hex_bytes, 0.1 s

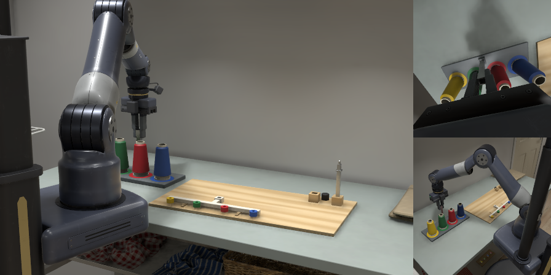R -219 409 1914, 0 100 2, 87 0 -49, 16. Camera 544, 0 21 98, 100 0 0

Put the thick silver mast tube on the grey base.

8007FD820800800800FEE
